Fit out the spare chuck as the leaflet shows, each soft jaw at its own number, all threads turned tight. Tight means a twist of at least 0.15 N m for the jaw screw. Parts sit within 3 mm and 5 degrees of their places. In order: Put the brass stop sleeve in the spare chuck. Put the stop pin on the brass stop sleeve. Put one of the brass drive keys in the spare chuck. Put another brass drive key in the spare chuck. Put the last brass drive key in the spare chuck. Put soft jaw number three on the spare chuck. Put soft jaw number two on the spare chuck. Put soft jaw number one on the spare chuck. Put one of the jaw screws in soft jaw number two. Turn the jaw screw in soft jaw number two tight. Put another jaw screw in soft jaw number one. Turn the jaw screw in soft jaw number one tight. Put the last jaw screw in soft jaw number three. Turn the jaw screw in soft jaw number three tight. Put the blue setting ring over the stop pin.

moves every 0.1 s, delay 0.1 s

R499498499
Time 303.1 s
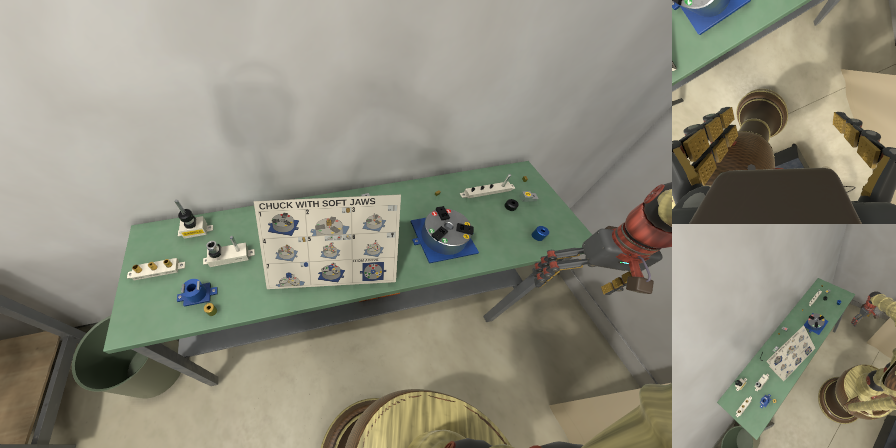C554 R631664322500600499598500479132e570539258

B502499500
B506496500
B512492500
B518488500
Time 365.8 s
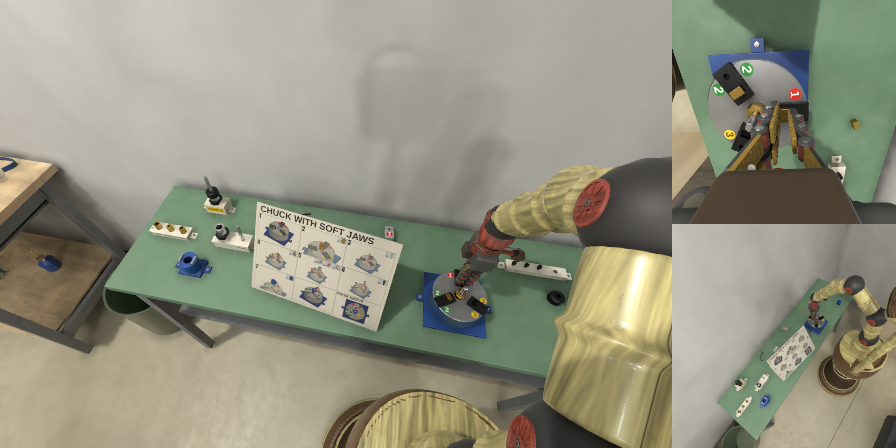C554 R593710349500600500520500598011e570558289

hold
hold
hold
hold
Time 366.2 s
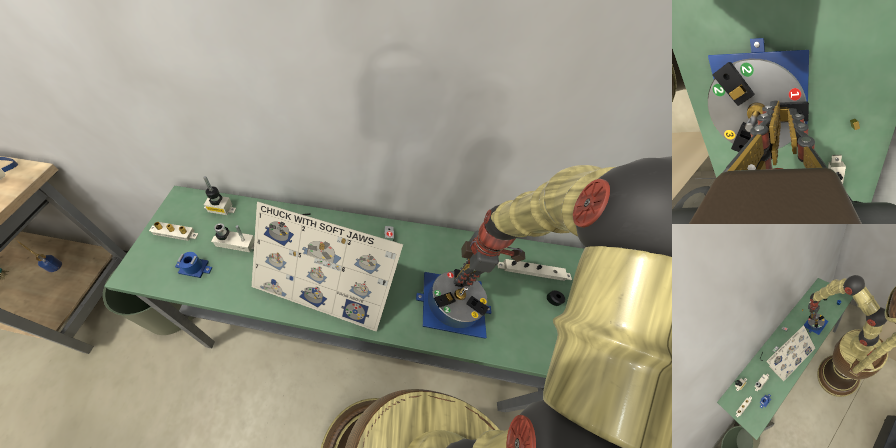C554 R593710349500600500520500598011e570558289

hold
R500499498500500500516
hold
hold
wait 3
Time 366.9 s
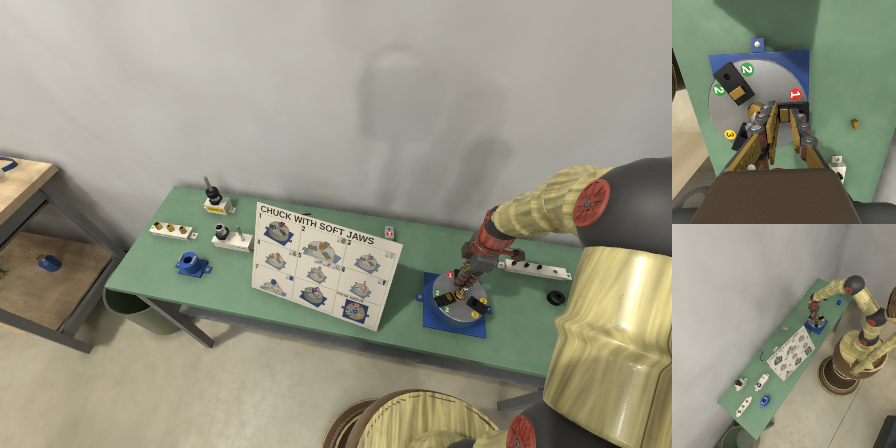C554 R593710349500600500520500598025e570558289

R500498499
R501492500
R502483502501499500500
R510479513501497500500
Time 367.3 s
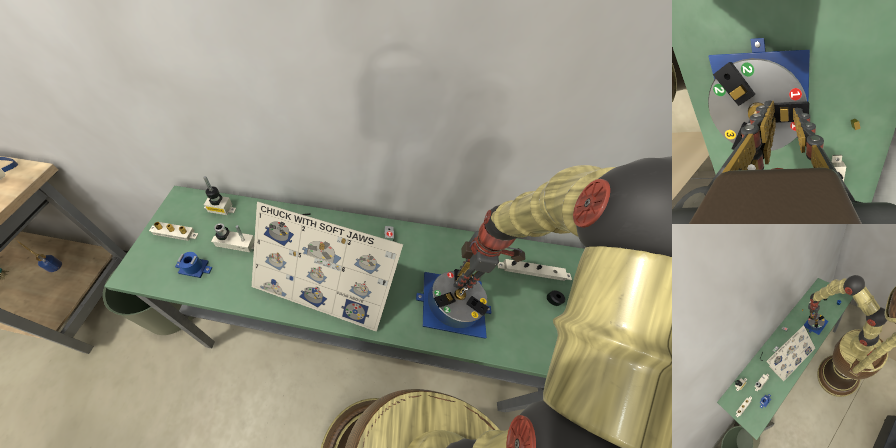C554 R593709349500600500520500598027e569557287

R519481527500494500500
R528488542500490500500
R534494550500486500500
R536502552500484500500
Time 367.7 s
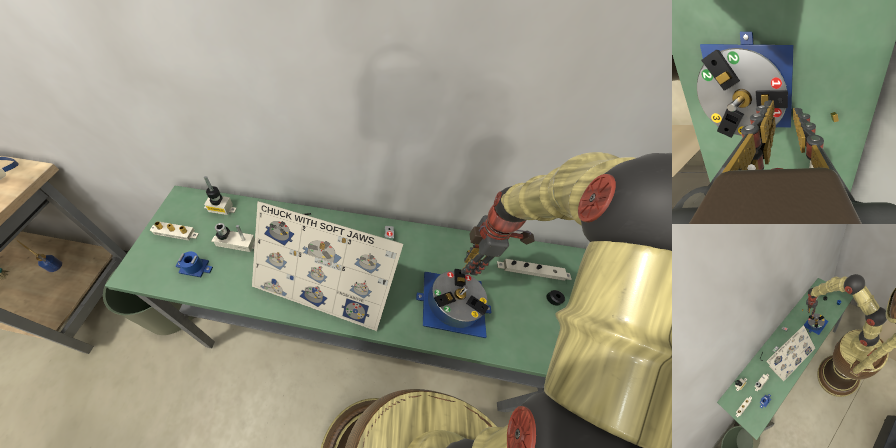C554 R601703362500600500510500600027e574561295

R535510551501484499500
R528523541501486499500
R521535530501488499500
R512537516501491500500
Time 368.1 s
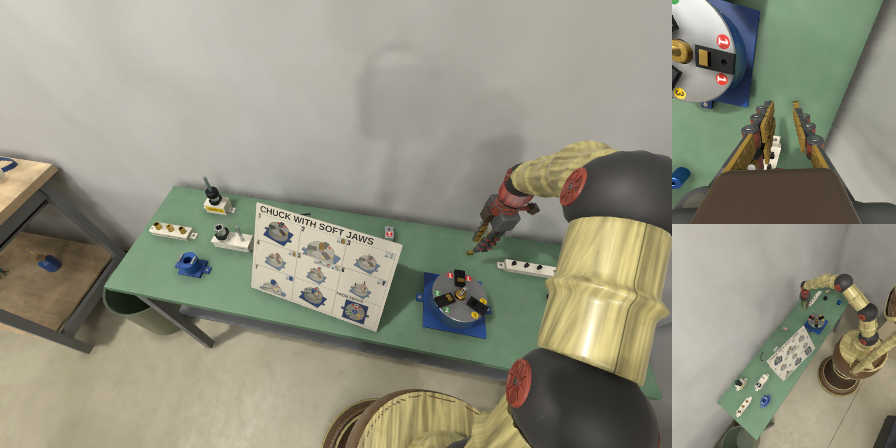C554 R613710380500600499489501599027e582575307

R505530507502495499500
R500517500502498499500
R498506498
hold
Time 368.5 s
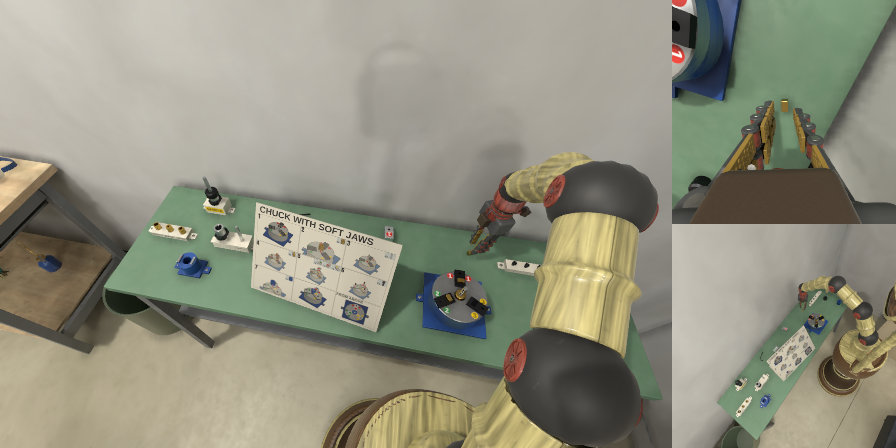C554 R616721383500600500482500598027e583580311

hold
hold
hold
hold
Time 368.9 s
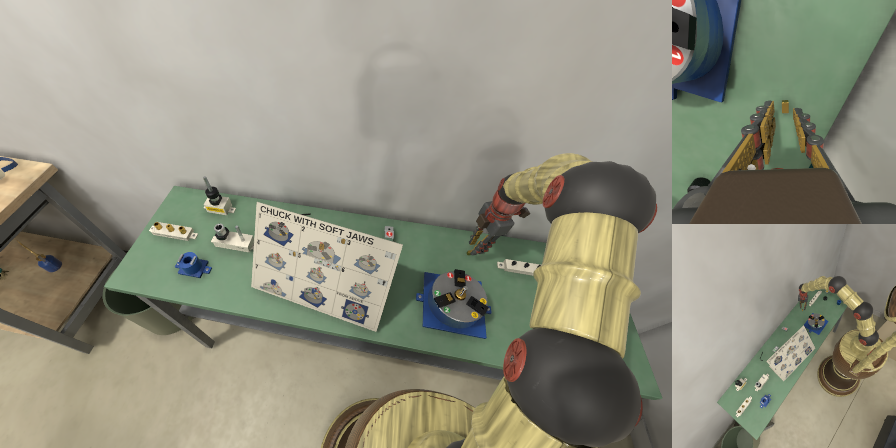C554 R616721383500600500482500598027e584580311

R499498499
hold
R499499499
R499499499
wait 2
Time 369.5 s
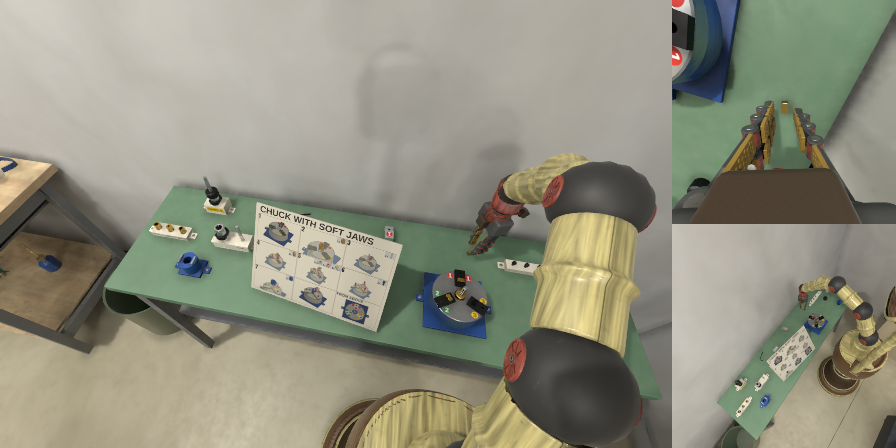C554 R615721383500600500482500598027e583580311

R500507500500502500500
R500515501500504500500
R499519500500504500500
R500515501
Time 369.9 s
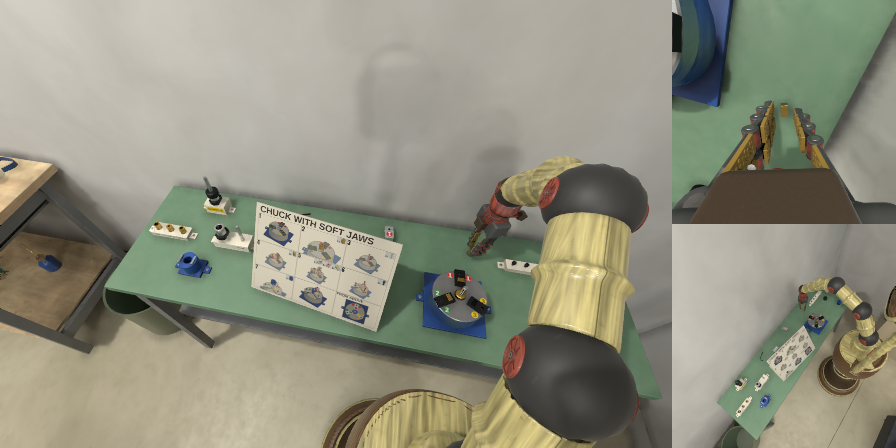C554 R615726384500600500486500599027e584584314

R499508499500501500500
hold
R500497499
hold
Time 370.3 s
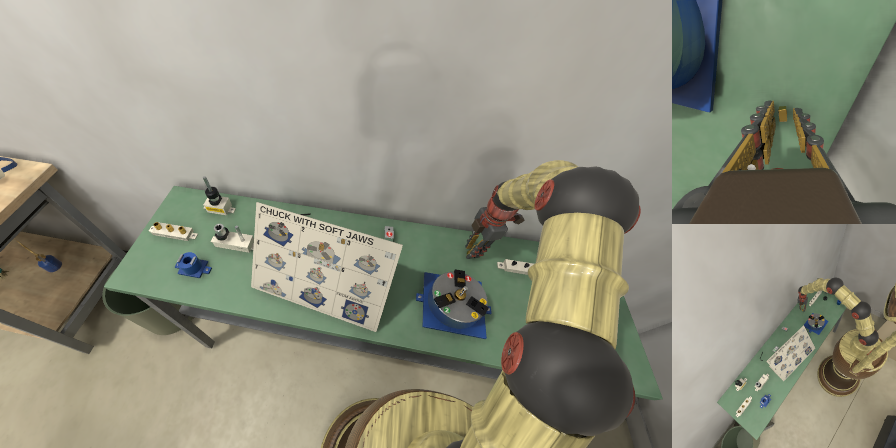C554 R615728384500600500487500599027e585585314

hold
R499499499500500500473
hold
hold
R500498499
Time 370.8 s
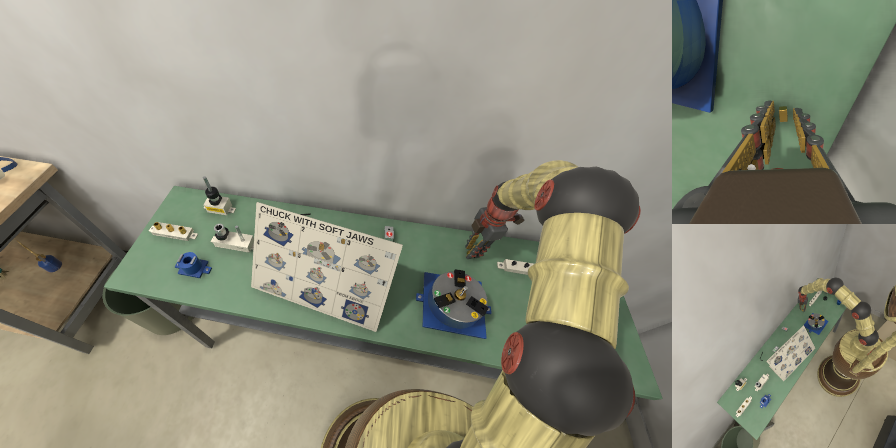C554 R615729384500600500487500599026e585586314

hold
hold
hold
hold
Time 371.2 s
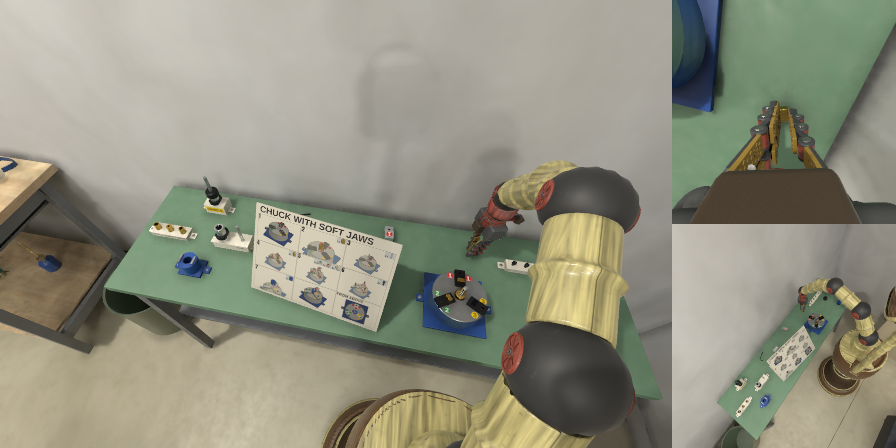C554 R615729384500600500487500599011e585586314

R499492499
R499482498501498500500
R498468495501495500500
R496456488500491500500
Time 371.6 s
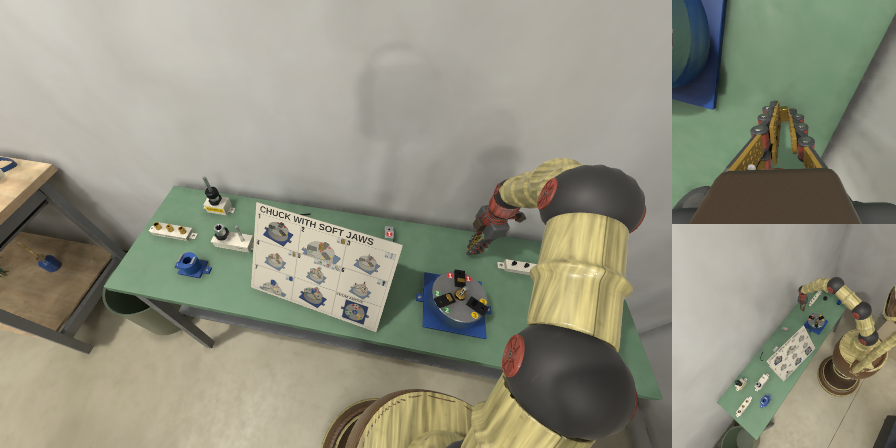C554 R615723383500600501484499599011e583581311

R493451477499486500500
R488453462499481500500
R484465449499478500500
R481477441499477500500
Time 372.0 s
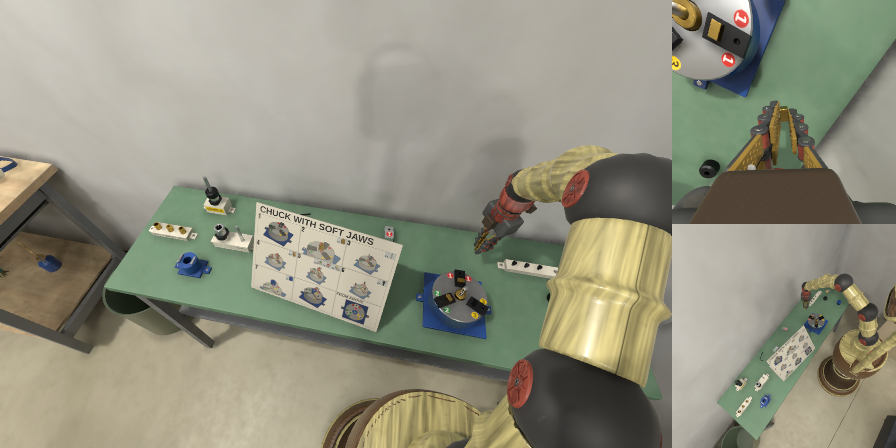C554 R611706370501600501461499592011e578565298

R479489437499477500500
R479496437499477500500
R480501438499479501500
R482503441499482501500
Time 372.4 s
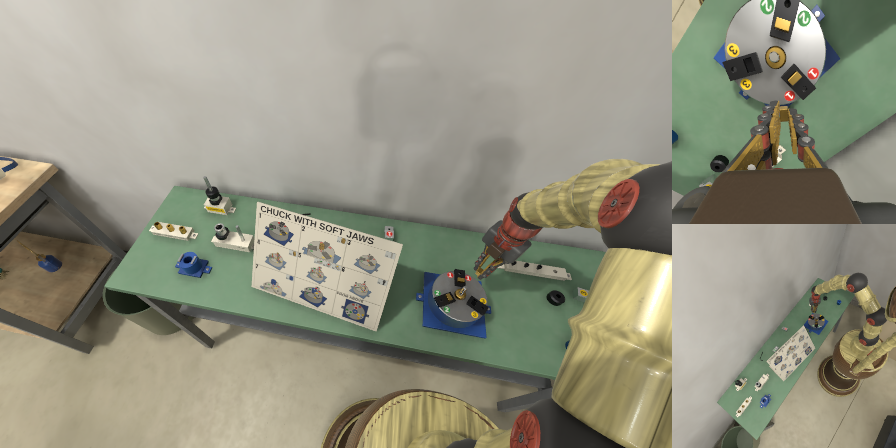C554 R603703347500600501435499576011e573555283

R485506452499487500500
R489509467499492500500
R494509482498496500500
hold
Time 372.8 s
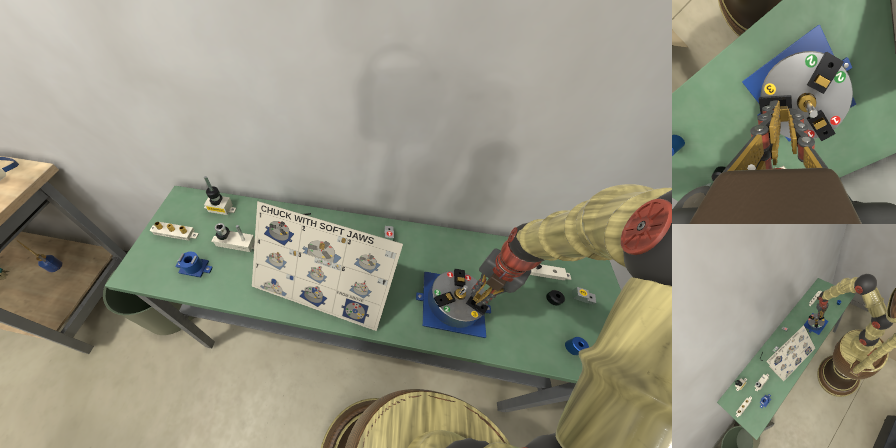C554 R599707333500600501425500567011e571553278

hold
hold
hold
R500498498501500500500
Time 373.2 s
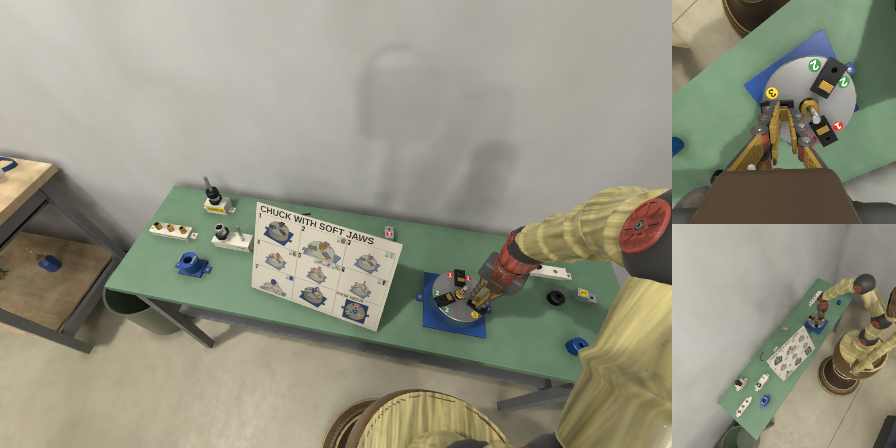C554 R599707332500600500425500566011e571553277

hold
R500500499
R499501499
R499502499
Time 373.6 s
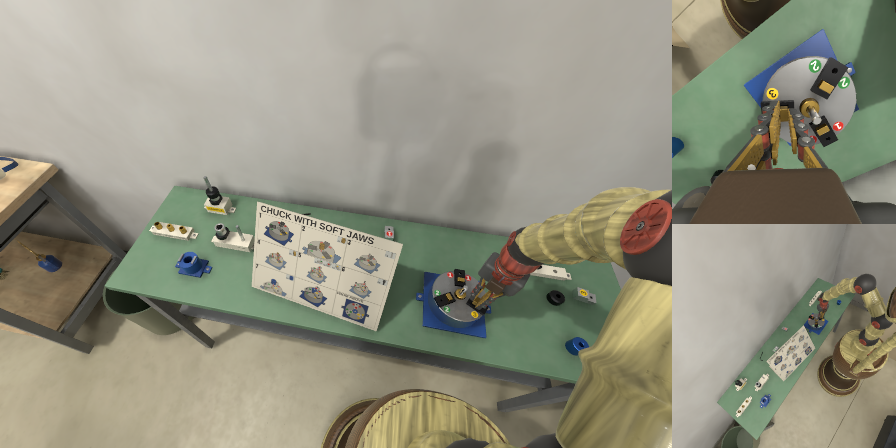C554 R599707332500600500425500566011e571553277

R499502499
hold
R500500499
R500501498
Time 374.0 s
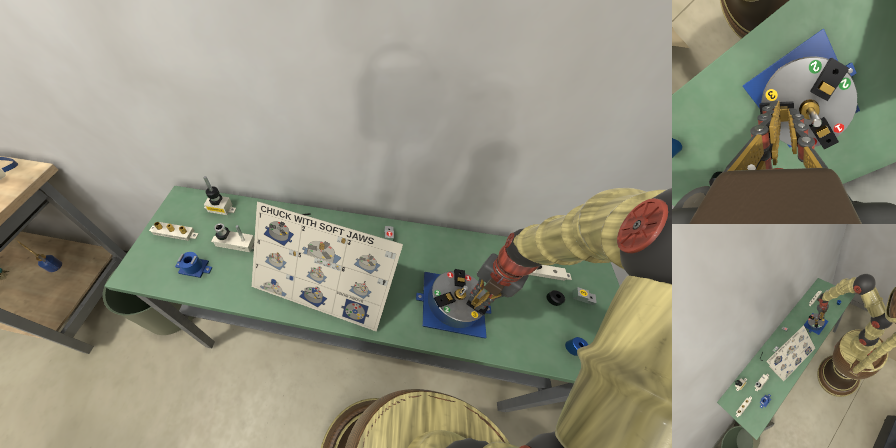C554 R598708332500600500425500566011e571553278

R500503499
R500505498
R500505499
R500503499
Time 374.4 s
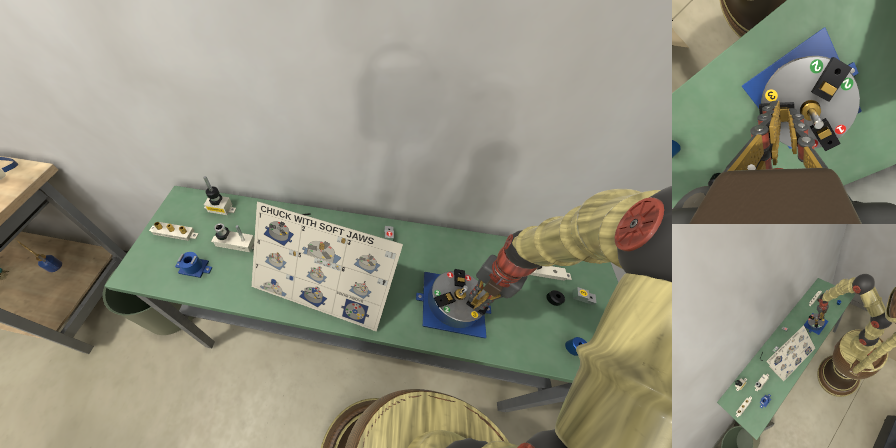C554 R599710332500600500425500566011e572554279

R500498499
hold
hold
hold
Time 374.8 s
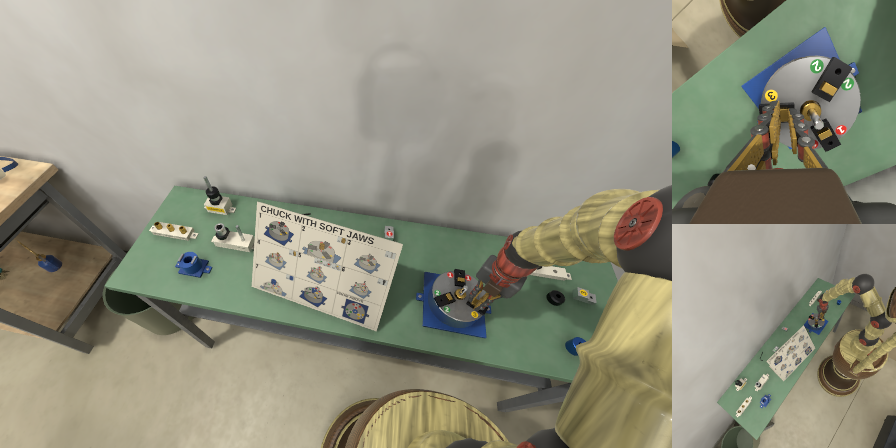C554 R599710332500600500425500566011e572554279

hold
hold
R500499499500500500516
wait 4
R499498498
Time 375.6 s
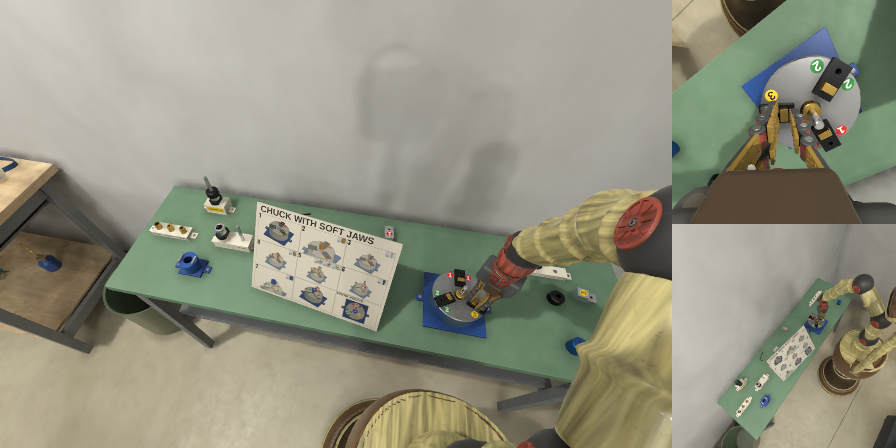C554 R599710332500600500425500566023e572554279

hold
hold
hold
R502493500
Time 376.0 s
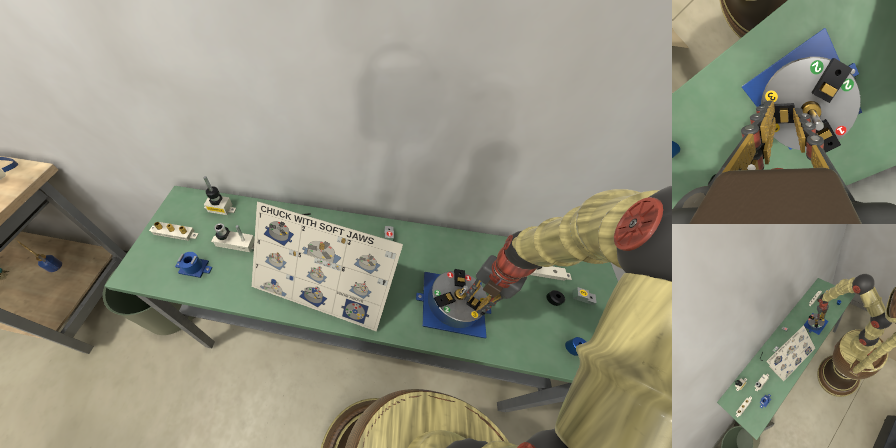C554 R598710332500600500425500566027e572554279

R505485500500501500500
R518480501500505500500
R533483502500509500500
R549488505500513500500
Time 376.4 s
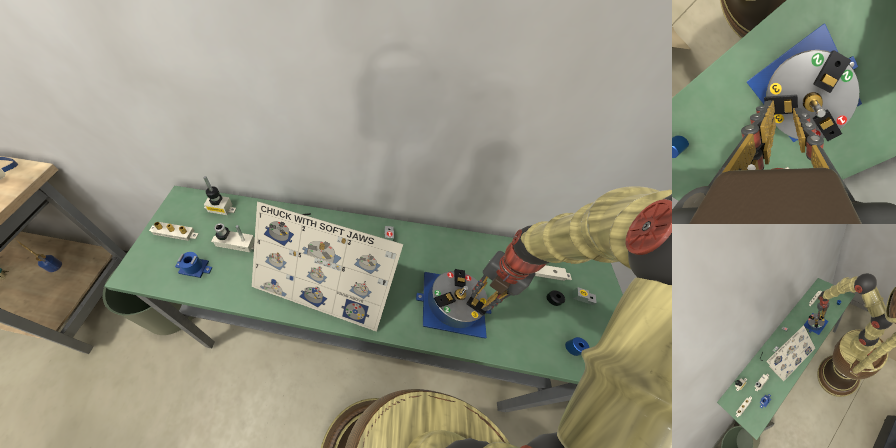C554 R605704333500600500429500571027e573552277

R560493507500517500500
R565495508500521500500
R565497507500524500500
R565497507500525499500
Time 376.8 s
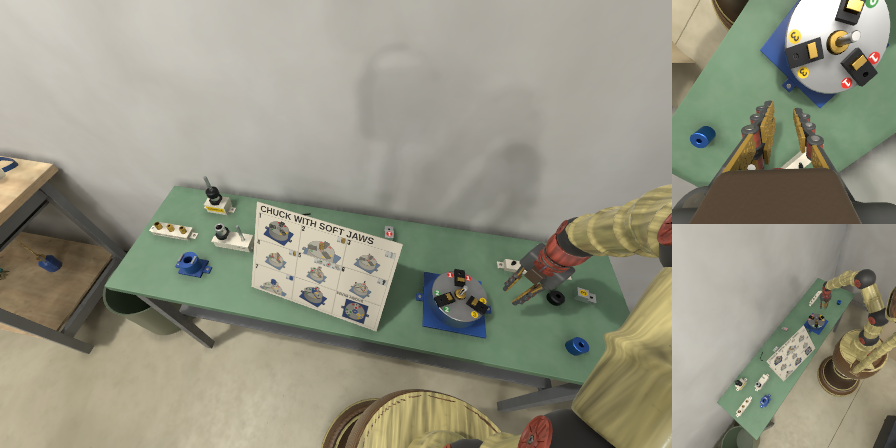C554 R629703336499600500451499587027e585557279

R564498506500526499500
R563498507500527499500
R563499507500527499500
R564499508500527498500
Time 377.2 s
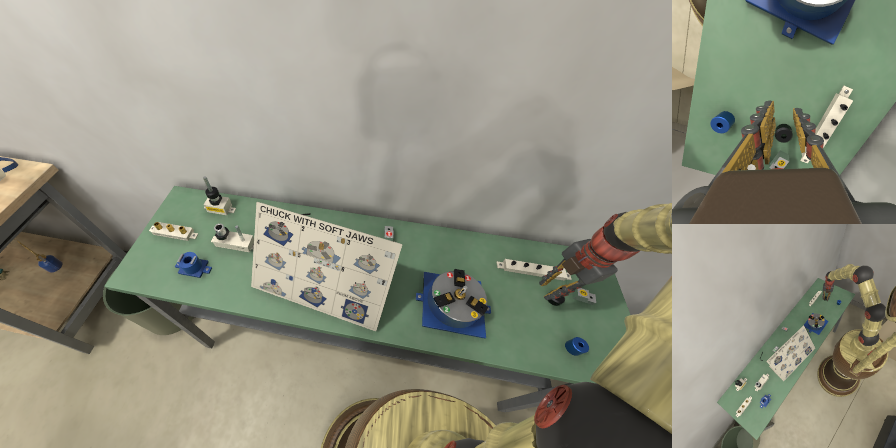C554 R655703339498600500485500599027e599564283

R563500507500526498500
R562503507500524499500
R561508507500522499500
R555517506500519499500
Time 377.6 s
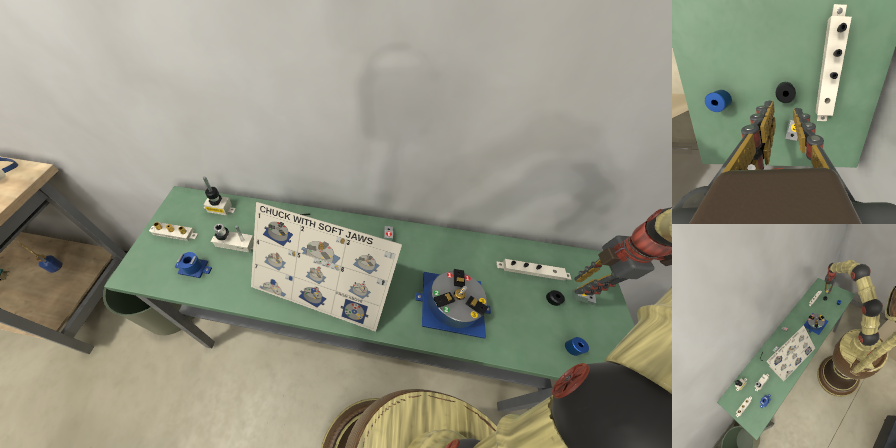C554 R680705342499600500519500598027e613576287

R546526505500516499500
R529529503501511499500
R513526502501507498500
R501516500
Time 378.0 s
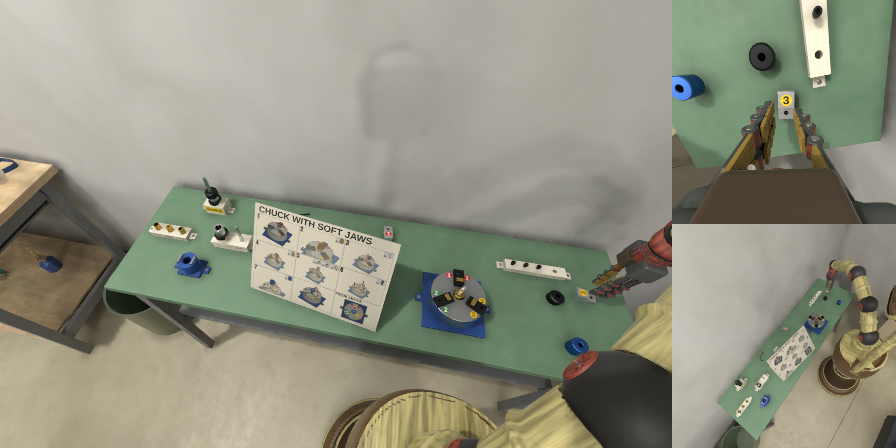C554 R693716343498600500536501593027e622590289

hold
hold
hold
hold
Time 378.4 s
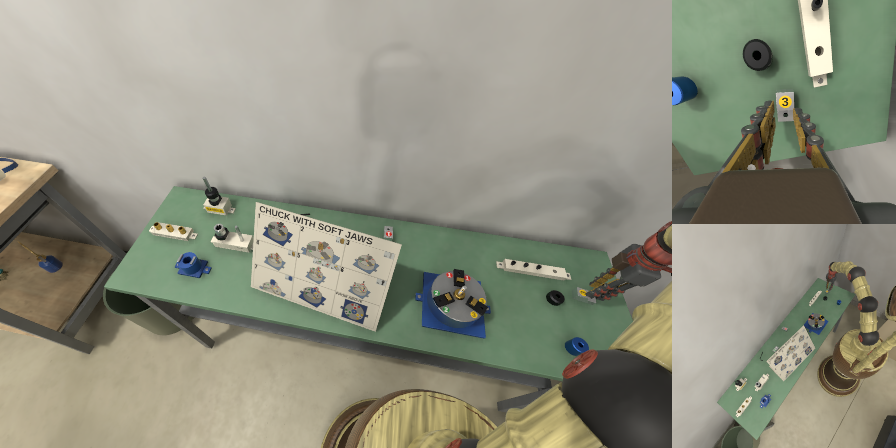C554 R693718344500600500536500593027e623590290

R500499500500500500521
hold
hold
hold
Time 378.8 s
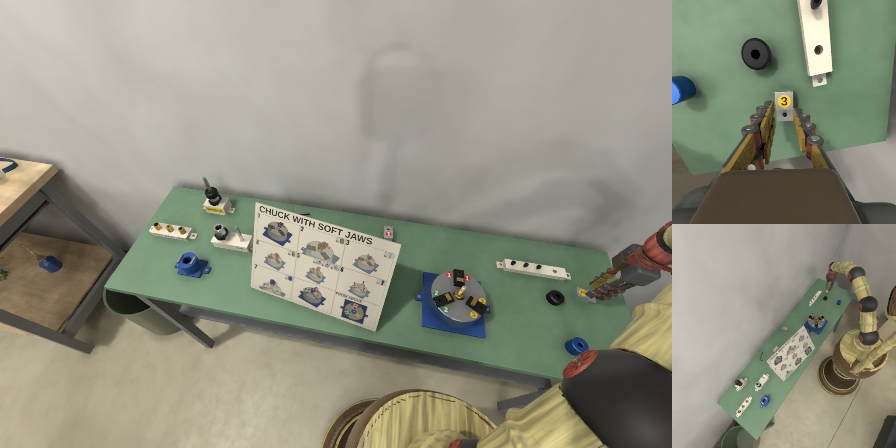C554 R694718344500600500536500593027e623591290

hold
hold
hold
hold
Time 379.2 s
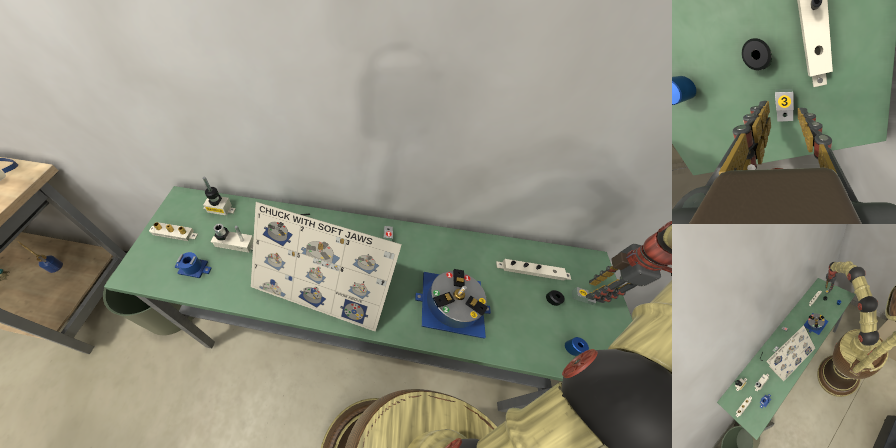C554 R694718344500600500536500593048e623591290

R498500499
R497506500
R496513501
R497519502500501499500
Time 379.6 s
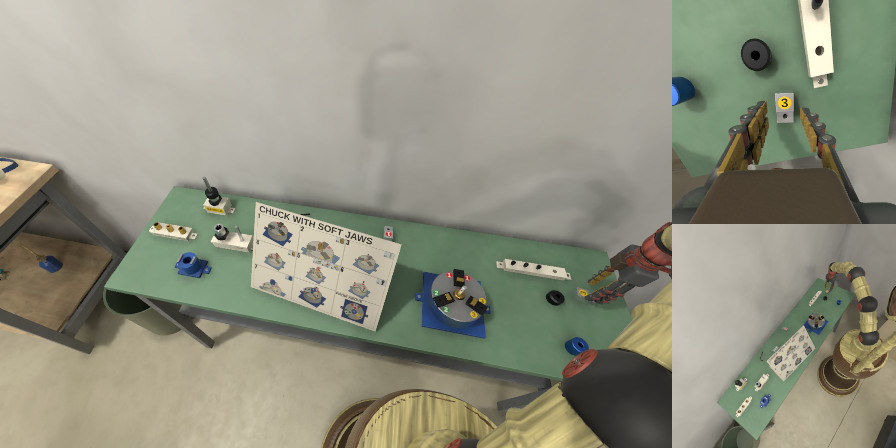C554 R693721344500600500536500593048e623592291

R498520501
R498517500
R499510499
R498504499
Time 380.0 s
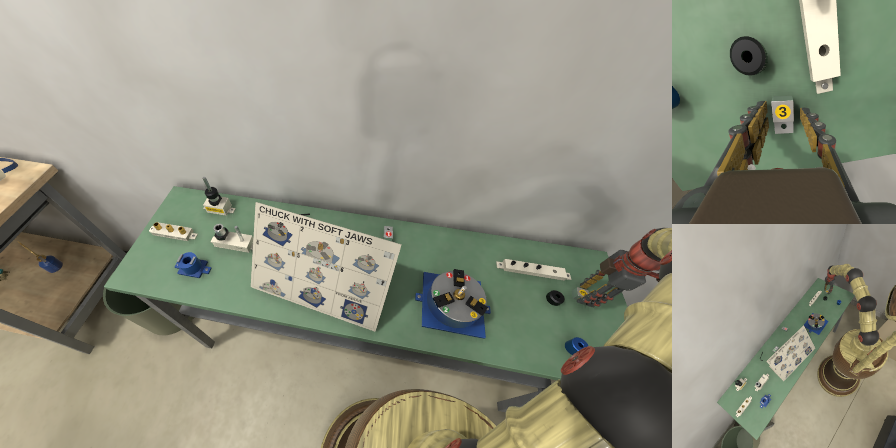C554 R693728344500600500537500593048e624597292

hold
hold
R499498499
R499498499500500500470
hold
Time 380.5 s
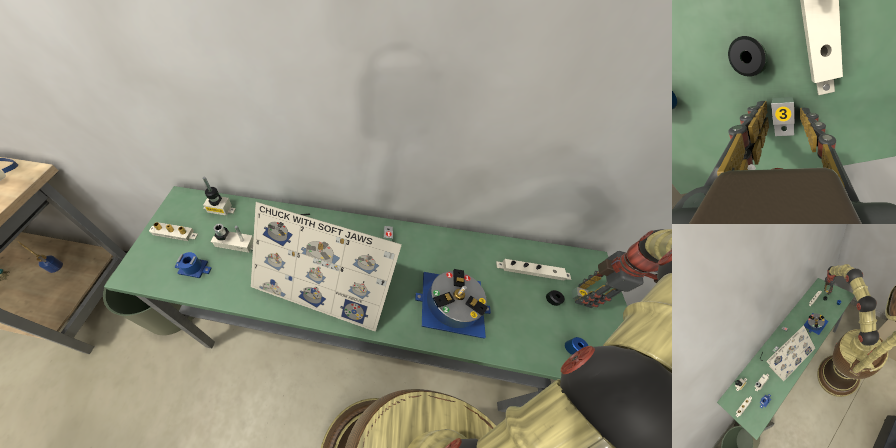C554 R693729345500600500537500593048e624597292

hold
hold
hold
hold
hold
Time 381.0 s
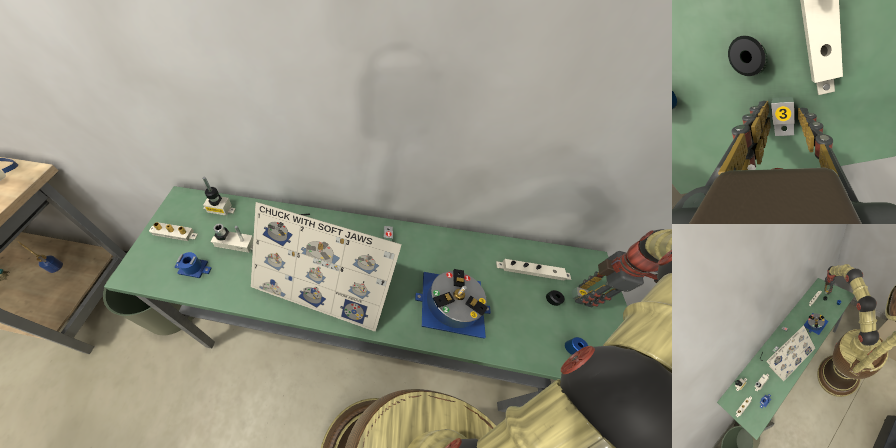C554 R693729345500600500537500593036e624597292

hold
hold
hold
hold
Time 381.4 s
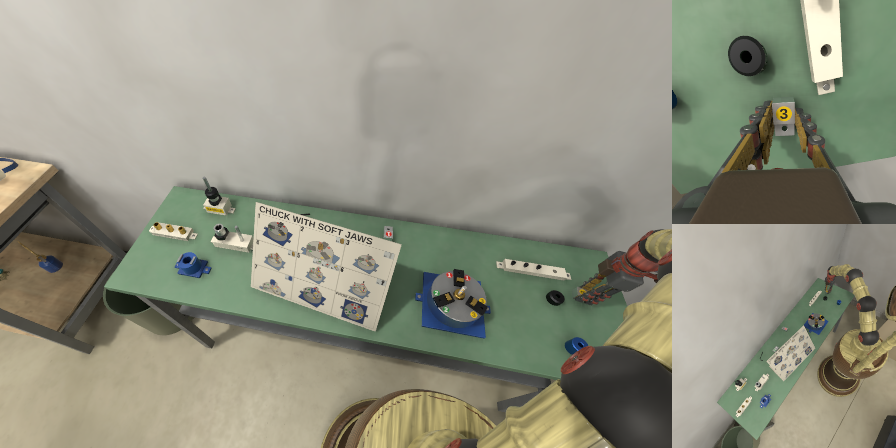C554 R693729345500600500537500593029e624597292

R499491499
R498480499
R494464498500502500500
R486452497500503500500
R473447496500504500500
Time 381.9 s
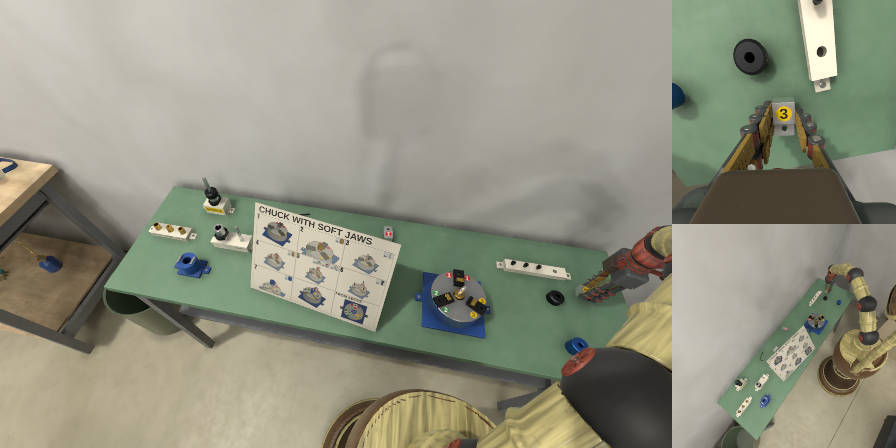C554 R691720344500600500539500592029e620588290

R459451494500505501500
R446464492499506501500
R438475491499506501500
R434487490499507501500
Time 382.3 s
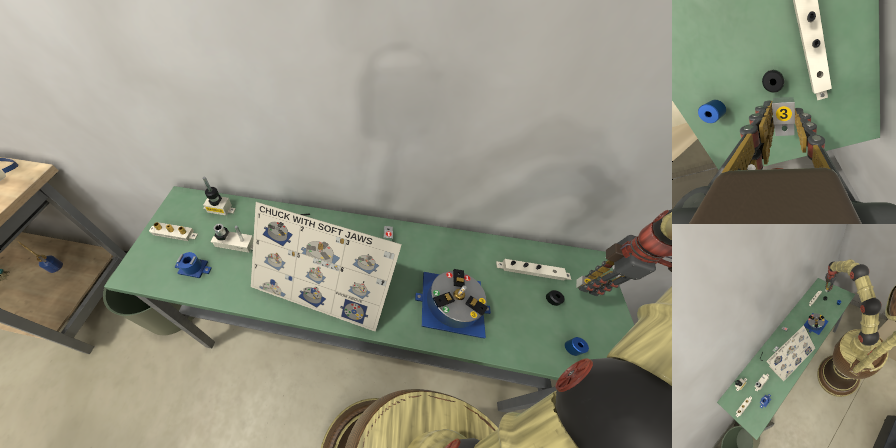C554 R675703342501600501545499589029e607571285

R433493490500507501500
R432497490500507502500
R432498490500507502500
R432499490500508501500
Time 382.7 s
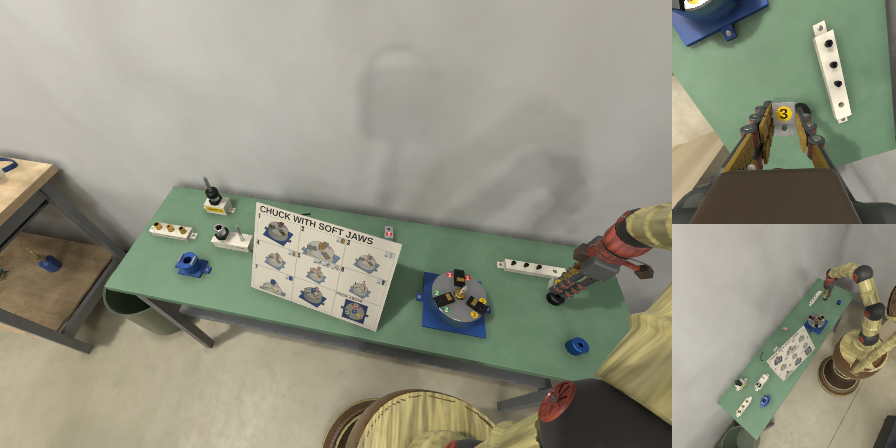C554 R649701338501600501553499585029e592560281

R431499490499508501500
R431499490499507501500
R432500490500506501500
R435502490500505501500
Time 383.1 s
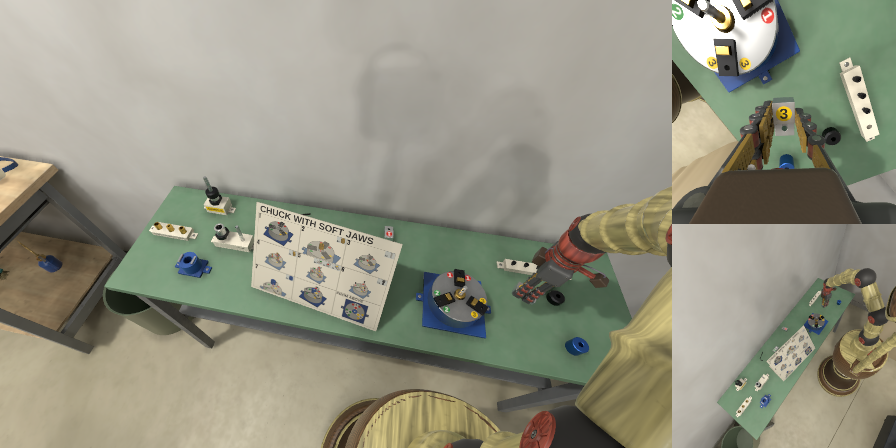C554 R623701335501600500562499579029e578553277

R439503491500504501500
R452505493500503502500
R468509495
R485508498
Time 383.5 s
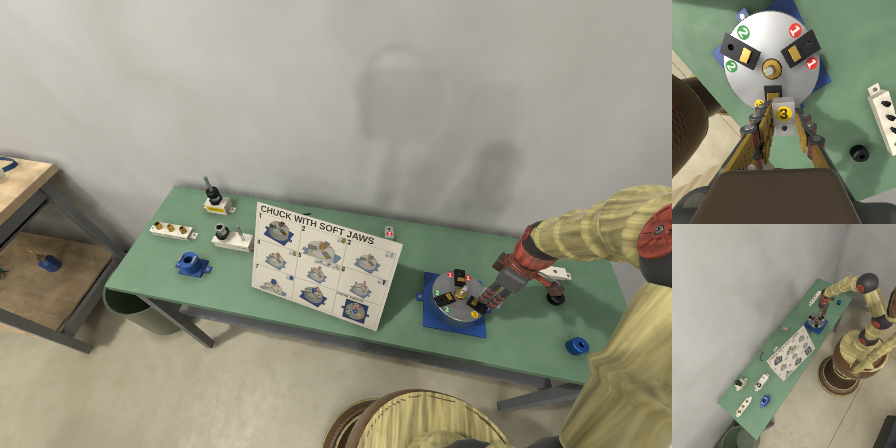C554 R602703332501600500566499575029e571551275

hold
hold
R500498498
hold
